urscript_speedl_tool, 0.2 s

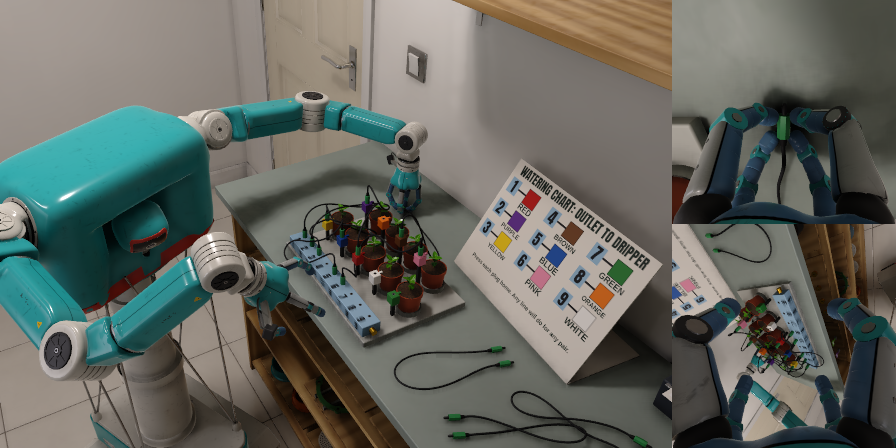R -74 755 809, 47 76 44, -77 12 63, 100, tips 0 -57 124, 57 0 123, 0 57 123, -57 0 123. L 183 989 1437, -5 100 -3, 33 5 94, 19, tips 0 17 122, 16 0 122, 0 -16 122, -15 0 122. Base. Camera 1003, 0 59 81, 100 0 0

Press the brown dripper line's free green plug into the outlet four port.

speedl(in_tool([0.000, 0.000, 0.000, 0.00, 0.00, 0.00]), a=5) # right
rq_move(51) # right
set_thumb([0.000, 0.000, 0.000]) # right
set_index([0.000, 0.000, 0.000]) # right
set_middle([0.000, 0.000, 0.000]) # right
set_ring([0.000, 0.000, 0.000]) # right
speedl(in_tool([0.040, 0.034, -0.001, -0.01, 0.01, 0.21]), a=5) # left
rq_move(222) # left
set_thumb([0.000, 0.000, 0.000]) # left
set_index([0.000, 0.000, 0.000]) # left
set_middle([0.000, 0.000, 0.000]) # left
set_ring([0.000, 0.000, 0.000]) # left
set_base([0.000, 0.000, 0.00])
